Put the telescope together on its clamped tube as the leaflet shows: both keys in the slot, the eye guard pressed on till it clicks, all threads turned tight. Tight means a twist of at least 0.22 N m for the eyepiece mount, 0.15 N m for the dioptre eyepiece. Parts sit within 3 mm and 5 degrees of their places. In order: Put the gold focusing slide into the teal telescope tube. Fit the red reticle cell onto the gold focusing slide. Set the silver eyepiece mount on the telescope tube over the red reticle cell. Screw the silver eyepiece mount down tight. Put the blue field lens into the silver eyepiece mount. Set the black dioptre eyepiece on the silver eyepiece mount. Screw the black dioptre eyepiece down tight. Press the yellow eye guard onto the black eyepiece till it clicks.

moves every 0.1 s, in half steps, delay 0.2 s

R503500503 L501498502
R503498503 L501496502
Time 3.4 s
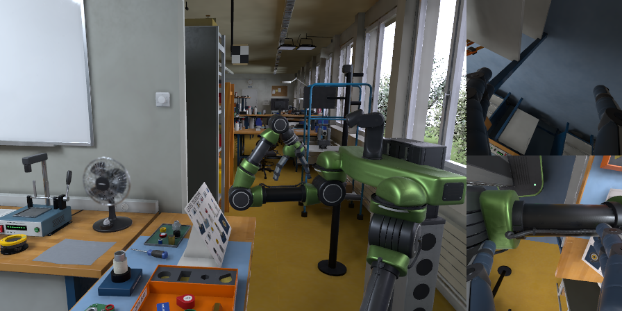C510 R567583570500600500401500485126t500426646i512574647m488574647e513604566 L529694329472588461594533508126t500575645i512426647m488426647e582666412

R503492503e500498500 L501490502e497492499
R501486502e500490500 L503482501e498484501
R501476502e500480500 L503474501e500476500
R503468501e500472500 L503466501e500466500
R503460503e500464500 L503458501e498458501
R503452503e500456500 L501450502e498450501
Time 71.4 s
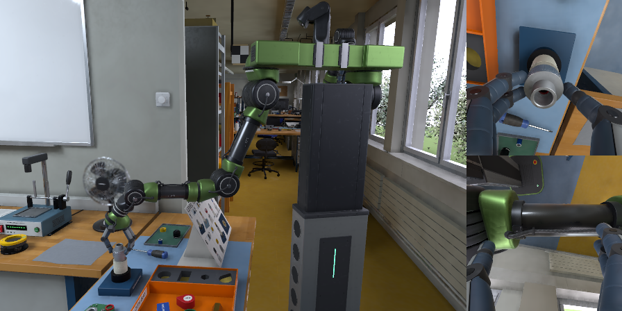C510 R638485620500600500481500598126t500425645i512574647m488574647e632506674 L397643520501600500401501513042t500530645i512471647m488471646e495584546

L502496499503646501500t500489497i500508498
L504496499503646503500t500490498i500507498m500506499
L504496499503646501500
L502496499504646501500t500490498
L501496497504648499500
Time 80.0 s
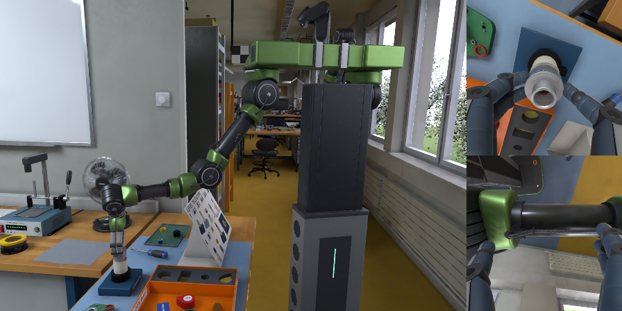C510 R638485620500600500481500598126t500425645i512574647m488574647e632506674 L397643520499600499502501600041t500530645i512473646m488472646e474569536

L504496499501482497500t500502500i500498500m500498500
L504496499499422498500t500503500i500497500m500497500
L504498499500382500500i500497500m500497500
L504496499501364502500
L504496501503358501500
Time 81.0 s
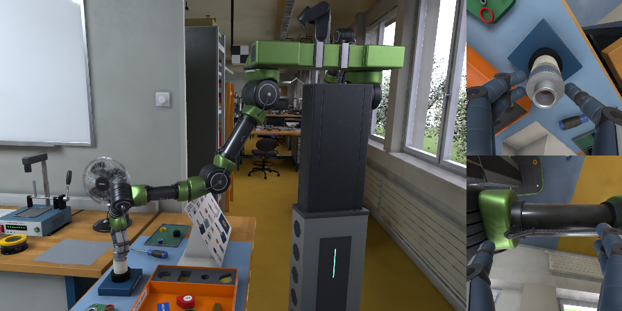C510 R638485620500600500481500598126t500425645i512574647m488574647e632506674 L398643519502600500422501563049t500535645i512469646m488468646e491582543

L500496500499400504500i500504500
L500496500499450504500t500499500
L502498499499520503500t500494499i500504499m500504499
L502500499500580500500t500484496i500511497m500511497
L501500497500618500500t500477492i500517495m500517495
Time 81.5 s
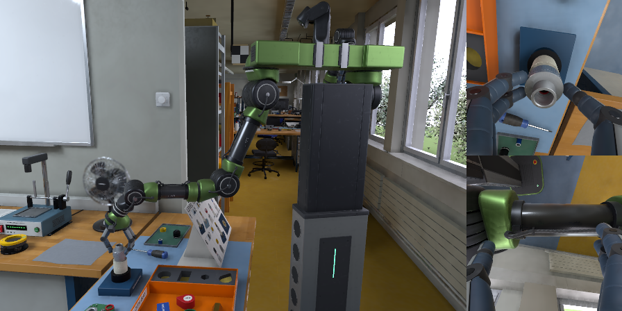C510 R638485620500600500481500598126t500425645i512574647m488574647e632506674 L397643519500600501400500498044t500532645i512471646m488471646e496585548

L501498497500638500500t500479493i500514496m500514496
L504496499501644502500t500480495i500515497m500515497
L504496499503646501500t500482496i500514497m500514497
L504496499503646501500t500483496i500513497m500513497
L504496499504646501500t500484496i500512497m500512497
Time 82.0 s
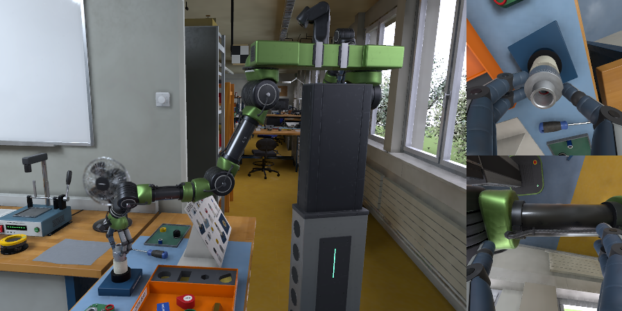C510 R638484620500600500481500598126t500425645i512574647m488574647e632506674 L397643520501600498430502571040t500530644i512473646m488472646e487580541

L504496499504646499500t500486497i500510498m500510498
L504496499504640499500t500490498i500507499m500507499
L504496499504604499500t500496500i500502500m500502500
L504496499504552499500t500501500i500499500m500499500
L504498499501482497500t500502500i500498500m500498500
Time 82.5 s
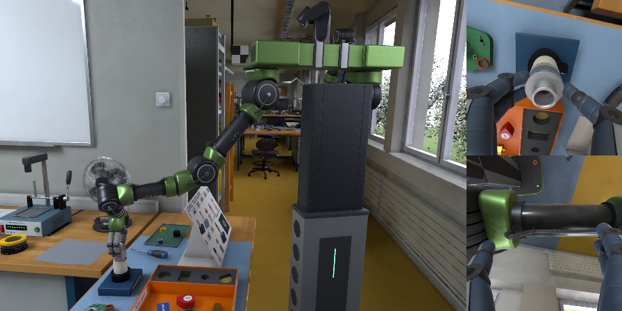C510 R638485620500600500481500598126t500425645i512574647m488574647e632506674 L397643520499600499520501598041t500531645i512473646m488472646e471566535

L504498499499422498500t500502500i500497500m500497500
L504498499499382498500t500502500i500497500m500497500
L504498499500364500500
L504496501503358501500
L503498501503356503500
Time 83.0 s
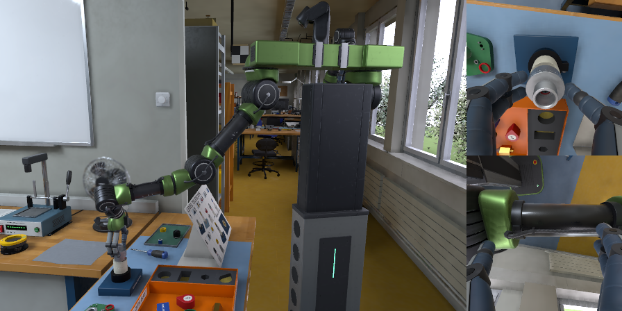C510 R638484620500600500481500598126t500425645i512574647m488574647e632506674 L397643519500600499501501600048t500534645i512470646m488469646e475570536

L503498501501354504500i500499500m500499500
L502498499501356502500i500498500m500498500
L502498499501356502500
L500496500499364504500t500496500i500504500m500504500
L500496500499400504500t500495500
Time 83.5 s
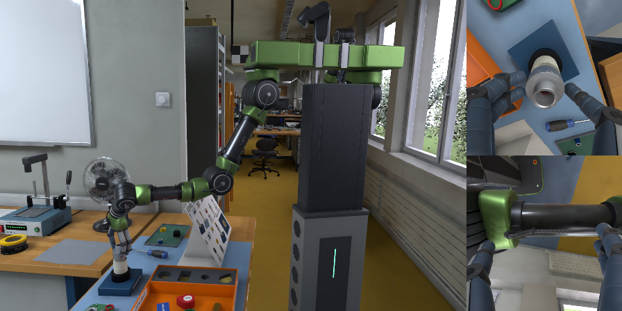C510 R638484620500600500481500598126t500425645i512574647m488574647e632506674 L398643519501600500416501555050t500535645i512468646m488468646e491582543

L500496500499450504500
L502498499499520503500t500494499i500504499m500503499
L501498497498580501500t500486497i500510498m500509498
L501498497500618500500t500480494i500515496m500514497
L501498497500638500500t500482495i500512497m500512498
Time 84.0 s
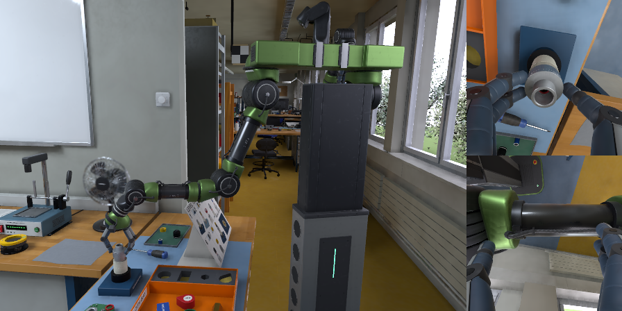C510 R638485620500600500481500598126t500425645i512574647m488574647e632506674 L398643520500600500400500506043t500531645i512471646m488471646e496585547

L504498499503644501500t500482495i500514497m500513497
L504498499503646501500t500484496i500512497m500512498
L504498499503646501500t500486497i500511498m500510498
L504496499503648501500t500487497i500510498m500509498
L504496499502648499500t500488497i500509498m500508498
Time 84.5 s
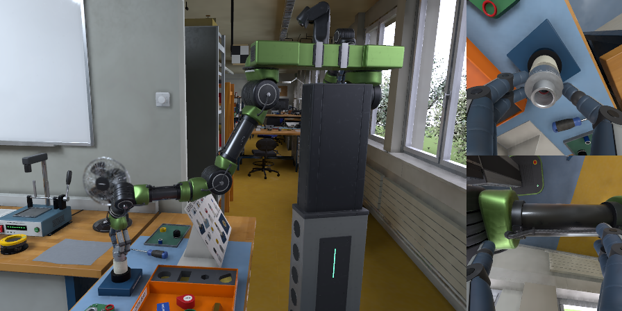C510 R638485620500600500481500598126t500425645i512574647m488574647e632506674 L397643520500600499445501583041t500530645i512472646m488472646e484577539

L504496499504640499500t500489497i500508498
L504496499503602497500t500489498m500507499
hold
Lt500488497
hold
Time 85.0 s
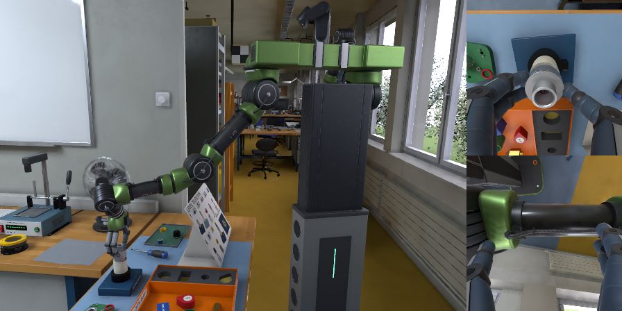C510 R638485620500600500481500598126t500425645i512574647m488574647e632506674 L397643520499600500530501595041t500531645i512473646m488472646e469565535

L506496498500504500500
hold
hold
hold
L504498499t500494499i500504499m500504499
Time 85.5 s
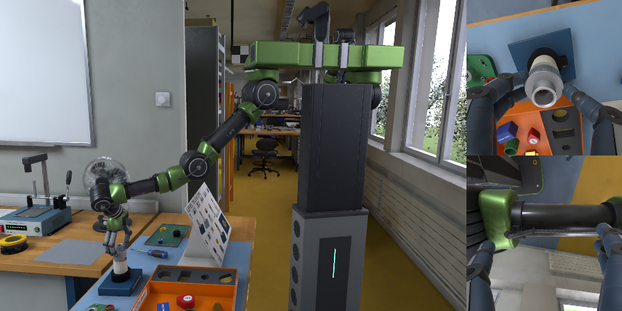C510 R638484620500600500481500598126t500425645i512574647m488574647e633506674 L398643520500600500536500593041t500531645i512472646m488472646e469564535

L504498499502494499500t500500501i500501500m500501500
L503498497500456500500t500502500i500499500m500498500
L503498497500412500500t500503500i500497500m500497500
L504498499500378500500t500503499i500496500m500497500
L502496499501364502500i500497500m500497500
L503496501503358501500
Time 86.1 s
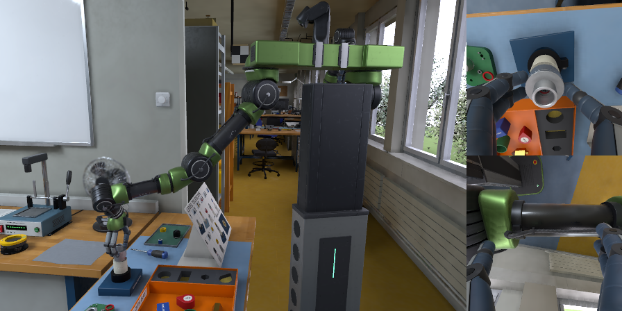C510 R638484620500600500481500598126t500425645i512574647m488574647e632506674 L398643519500600499510501600047t500534645i512470646m488470646e475570536

L503498501503356501500i500498500m500498500
L502498499501356502500t500499500
L502498499501356502500
L502498499499356504500t500500501
L500496500499362504500t500497501i500504500m500504500
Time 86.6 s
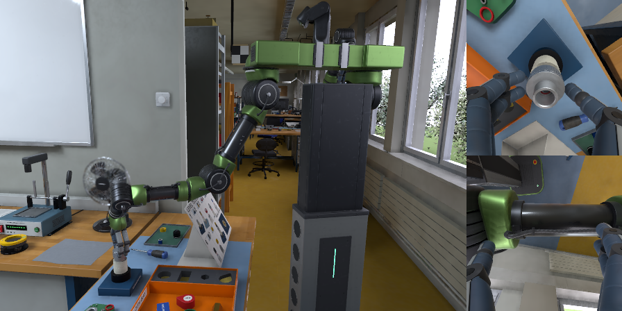C510 R638485620500600500481500598126t500425645i512574647m488574647e632506674 L398643519502600500429502571051t500535645i512467646m488467646e488580541

L500496500499400504500t500496500i500505500m500505500
L498496501499450504500t500499500
L500498500499520503500t500493498i500504499m500504499
L501498497498580501500t500484496i500510498m500510498
L501498497500620500500t500479494i500515496m500515496
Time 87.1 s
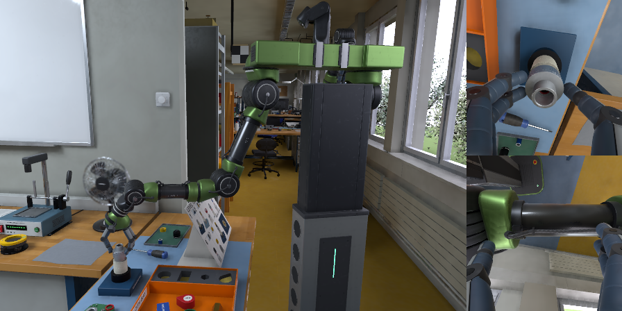C510 R638485620500600500481500598126t500425645i512574647m488574647e632506674 L398643519500600501400500498045t500533645i512471646m488470646e496585548

L501498497501638502500
L504498499503644501500t500480494i500515496m500515496
L504498499503646501500t500482495i500513497m500514497
L504498499503646501500t500483496i500512497m500513497
L504496499504646501500t500484496i500511497m500511497
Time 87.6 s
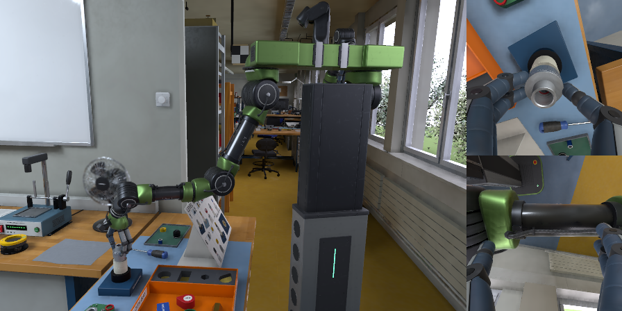C510 R638484620500600500481500598126t500425645i512574647m488574647e632506674 L397643520501600499430501571041t500530644i512473646m488472646e487579541

L504496499504646499500m500511498
L504496499504640499500t500488498i500508499m500508499
L504496499504604499500t500496500i500503500m500503500
L504496499504554499500t500501500i500499500m500499500
L504498499501482497500t500502500i500498500m500498500
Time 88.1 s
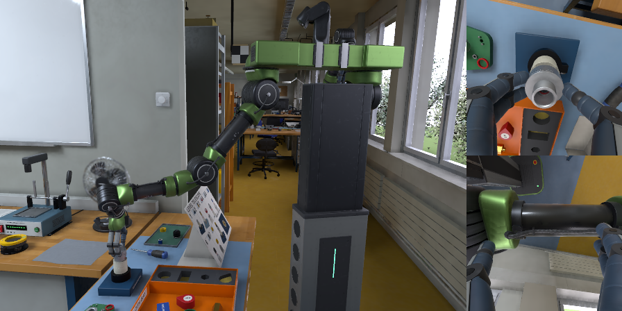C510 R638485620500600500481500598126t500425645i512574647m488574647e632506674 L397643520499600499511501599041t500531645i512473646m488472646e473569535

L504498499499422498500t500502500i500497500m500497500
L504498499500382500500
L504496501501364502500
L504496501503358501500
L504498501503356501500t500500499
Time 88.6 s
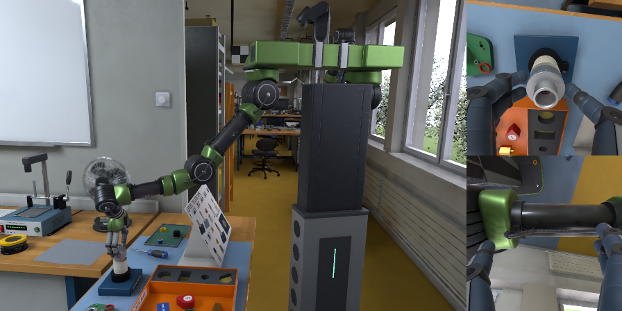C510 R638484620500600500481500598126t500425645i512574647m488574647e633506674 L397643519500600499492501600048t500535645i512470646m488469646e478573537

L502498499503354501500
L502498499501354502500
L500498500499356503500
L500496500499364504500t500497501i500504500m500504500
L500496500499400504500t500496501m500505500
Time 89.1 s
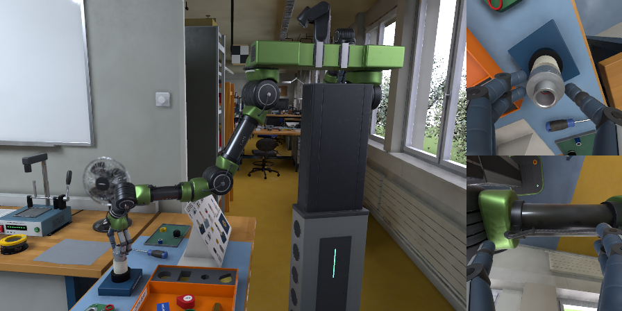C510 R638484620500600500481500598126t500425645i512574647m488574647e632506674 L398643519502600500411502546049t500535644i512469646m488469646e493583545

L500496500499450504500t500496501
L502498499499520503500t500495499i500503499m500504499
L502500499500580500500t500483495i500513496m500514496
L502500499500620500500t500472490i500522493m500523493
L502498499501638502500t500471489i500522493m500522493
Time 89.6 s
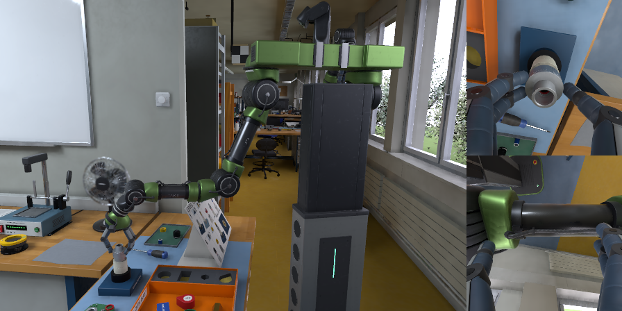C510 R638485620500600500481500598126t500425645i512574647m488574647e632506674 L398643519500600500400500506043t500532645i512472646m488472646e496585547

L502496499501644502500
L502496499503646501500t500473491i500520494m500521494
L504496499503646501500t500475491i500519494m500520494
L504494499504646501500t500475492i500519495
L504494499504646501500t500476492m500519495
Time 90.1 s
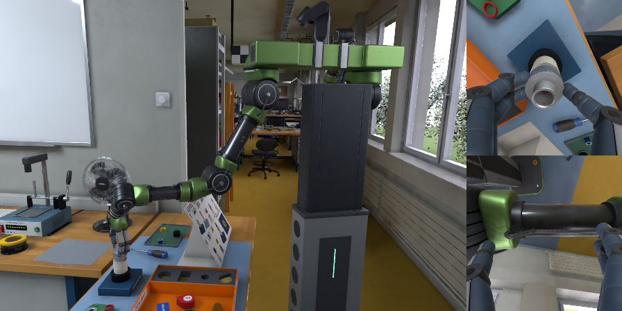C510 R638484620500600500481500598126t500425645i512574647m488574647e632506674 L397644519501600498437502578040t500530644i512474646m488473646e487579541

L504494499504640499500t500482495i500514497m500514497
L504494501504602499500t500494499i500505499m500505499
L504494501503552497500t500501500i500499500m500499500
L504496499502480499500t500502500i500498500m500498500
L504496499502422499500t500503500i500498500m500497500
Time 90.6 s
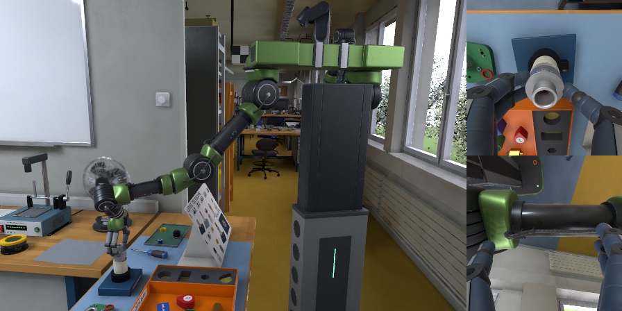C510 R638484620500600500481500598126t500425645i512574647m488574647e632506674 L397643519499600499530501595041t500531645i512473646m488473646e470565535

L504498499500380500500i500498500m500497500
L504498499502362499500
L504498501503354501500
L503496501503360501500t500497501i500503500m500504500
L502496499503398501500t500496501
